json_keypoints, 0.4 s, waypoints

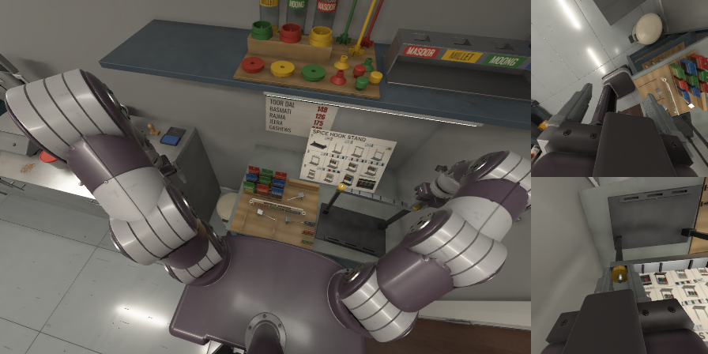R 447 -477 285, 0 0 -100, -1 100 0, 28. L 254 421 392, 0 1 -100, 76 -65 0, 94. Base. Camera 9 15 982, 52 13 -85, 24 -97 0
{"right": {"points": [446.6, -476.4, 405.4, 447.3, -500.5, 285.5, 446.9, -452.6, 285.4]}, "left": {"points": [253.9, 419.7, 511.9, 297.6, 383.7, 391.7, 210.9, 457.8, 392.1]}, "base": [0.0, 0.0, 0.000]}

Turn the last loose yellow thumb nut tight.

{"right": {"points": [446.2, -476.4, 405.5, 444.4, -485.9, 285.5, 450.8, -467.0, 285.6]}, "left": {"points": [254.0, 420.4, 512.6, 297.7, 384.3, 392.5, 211.0, 458.3, 392.8]}, "base": [0.0, 0.5, 0.000]}
